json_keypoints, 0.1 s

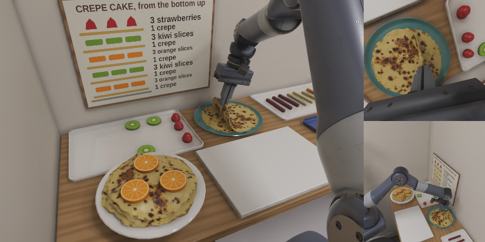R 549 -305 70, 10 23 -97, 41 88 25, 3. Base. Camera 107 256 437, 64 -55 -53, -65 -76 -1
{"arm": {"points": [536.1, -332.6, 186.0, 543.9, -315.6, 66.9, 553.5, -295.3, 72.7]}, "base": [0.0, 0.0, 0.000]}

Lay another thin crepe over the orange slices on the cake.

{"arm": {"points": [522.0, -362.8, 199.0, 533.7, -337.2, 81.7, 543.6, -316.1, 89.8]}, "base": [0.1, -0.1, 0.000]}
